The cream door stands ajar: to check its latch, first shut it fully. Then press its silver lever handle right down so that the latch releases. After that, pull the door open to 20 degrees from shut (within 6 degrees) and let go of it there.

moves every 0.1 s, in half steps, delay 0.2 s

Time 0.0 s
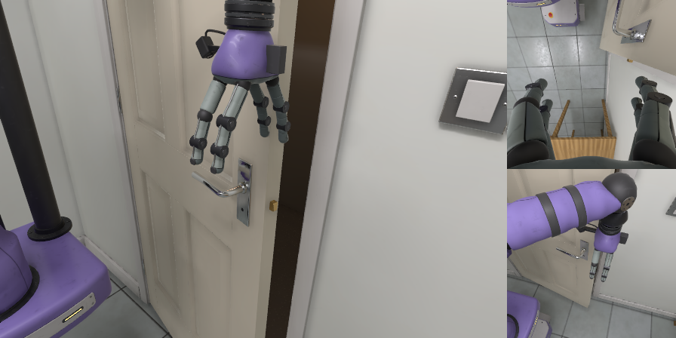C526 R498539351500600500562500578126t518426647i518574647m482574647r482426647e416486346

hold
R489504508504502497500t500506500i500494500m500494500r500506500
R473510522507504493500t500512500i500489500m500489500r500511500
R453516537510506488500t500511500i500489500m500489500r500511500
R439522550514506486500t500509499i500490499m500490499r500510499
R434528556516506485500t500506500i500489500m500489500r500511500
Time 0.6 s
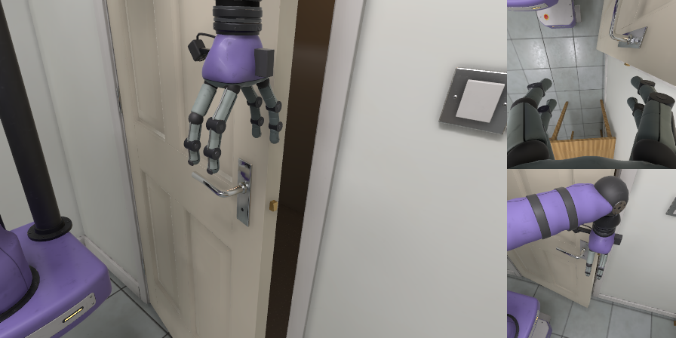C526 R493542356505600505564493576110t518437647i518563647m482563647r482437647e407483347

R436534560516506485500t500505500i500490500m500490500r500510500
R440540561516508485500t500505500i500495500m500495500r500505500
R442544561516508485500t500505500i500500499m500500499r500500499
R450550560516508485500t500507501i500484500m500484500r500516500
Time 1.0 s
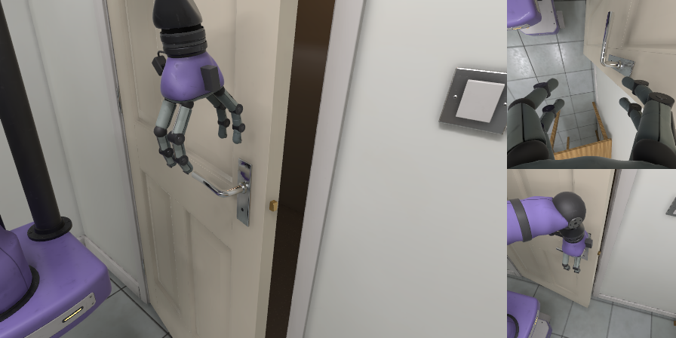C526 R479549370517597516566477571091t518445647i518552647m482552647r482448647e386481349

R460558560518508483500t500499500i500499500m500499500r500501500
R472566557519508481500t500500499i500499500m500499500r500501500
R485572551519508481500t500500499i500506500m500506500r500494500
R500570542516506485500
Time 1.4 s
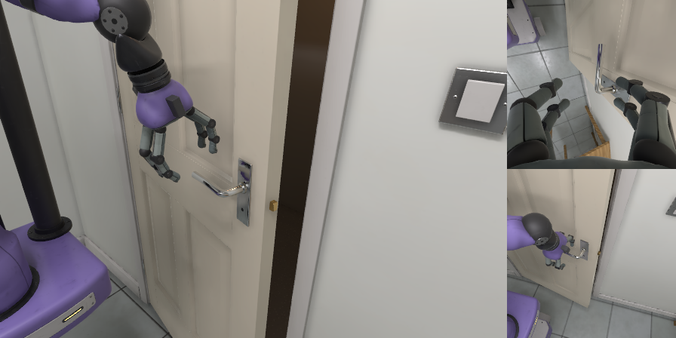C526 R470562383531591527567459562084t518448647i518547647m482547647r482453647e373481350

R511566535509504493500
R516554526
R515540518
R509524509
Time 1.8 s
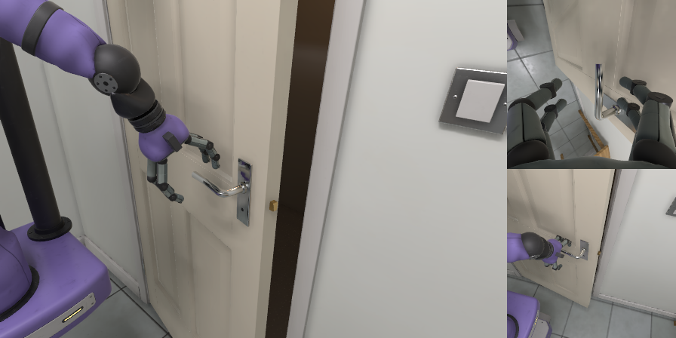C526 R472577391538587532566450557085t518449646i518550647m482550647r482450647e379481350

R505510503
hold
hold
hold
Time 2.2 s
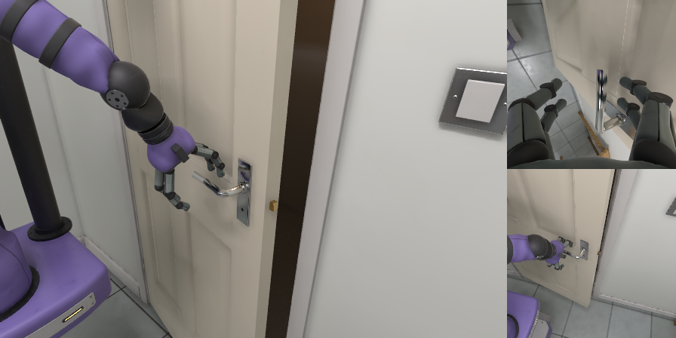C526 R473580392538587533565450557085t518449646i518550647m482550647r482450647e383481350

R507504505
R514508512500502500500
R523514519500498500500
R530518522500494500500
R536520527500492500500
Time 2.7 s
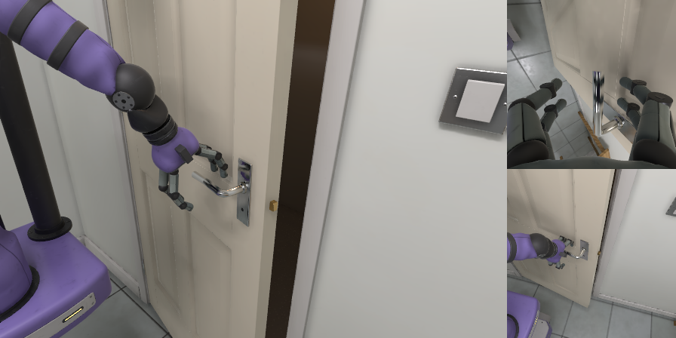C526 R476582395538587533565450557084t518449646i518549647m482549647r482450647e388481351

R544522536500492500500i500503500m500504500
R544522538500490500500i500504500m500504500
R542520536500490500500m500504500
R542514536500490500500i500501500m500502500
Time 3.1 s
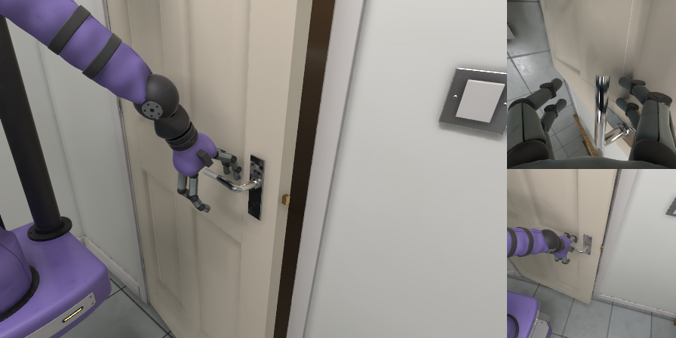C526 R485586402535587535562450561085t518449646i518550647m482550647r482450647e402482352

R542508536500490500500m500500499
R536504535500492500500
R531502530500492500500
R524500523500494498500
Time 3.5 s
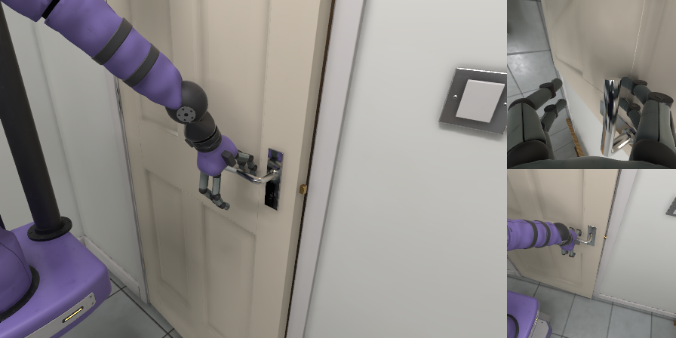C526 R494589410532587537557451566086t518449646i518551647m482551646r482450647e414486354

R517500518502496498500m500500501
R508498511
R505500507
Ri500506499m500506500
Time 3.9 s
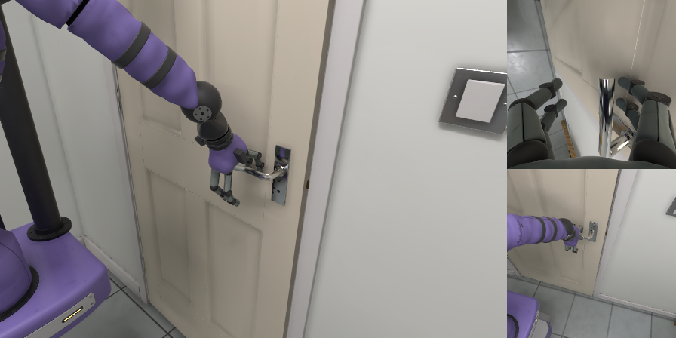C526 R497589413532586539554450567081t518449646i518546647m482546647r482450647e418487355

Ri500507499m500508500
R505500505i500508499
R512500512498496502500i500509499m500510499
R519500521
R524502527498496500500i500511499m500513499
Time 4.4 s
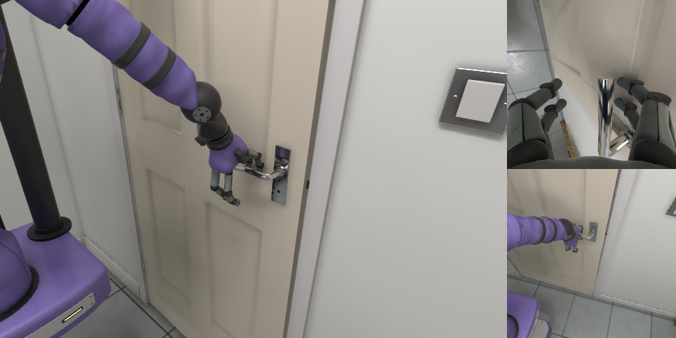C526 R497589413532586539554449567081t518449646i518546647m482545647r482450647e418487355

R527504530498496502500i500514499m500516499
R525504531i500516499m500519499
R523504529497496505500i500518498m500521498
R515502520i500518498m500521498
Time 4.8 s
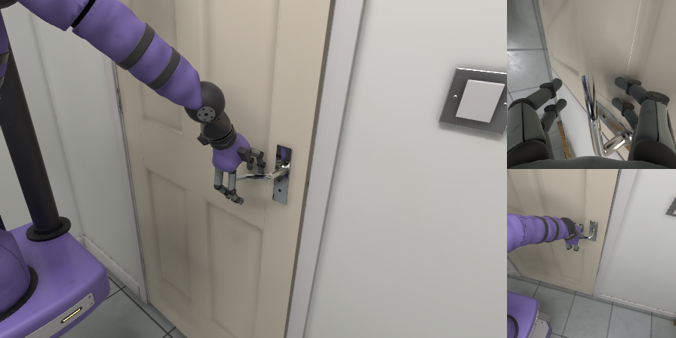C526 R499588415532585541552448568078t518449646i518543647m482541647r482450647e421489355

R513500518i500520498m500523497
Ri500521497m500525496
Ri500523497m500527496
Rt500504501i500512499m500515499
